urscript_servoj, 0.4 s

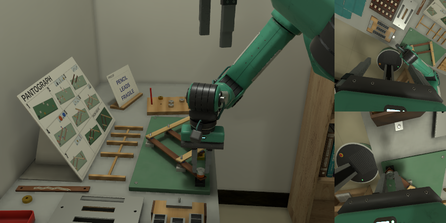R joints 30 17 -53 107 -145 110 168, 465 -53 848, 0 -1 -100, 95 -31 1, 23. L joints 91 26 -65 108 100 -114 85, 493 75 1237, 0 0 -100, 0 -100 0, 110. Torso joints 718. Base. Camera 723 698 1361, -20 -90 -40, -98 21 0
servoj([0.5231, 0.3014, -0.9252, 1.8726, -2.5231, 1.9152, 2.9337]) # right
rq_move(202) # right
servoj([1.5941, 0.4507, -1.1341, 1.8893, 1.7397, -1.9877, 1.4789]) # left
rq_move(0) # left
set_torso([0.718])
set_base([0.000, 0.000, 0.0000])

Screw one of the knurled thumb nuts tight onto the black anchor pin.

servoj([0.5207, 0.3005, -0.9233, 1.8748, -2.5255, 1.9178, 2.9440]) # right
rq_move(174) # right
set_base([0.000, 0.000, 0.0003])
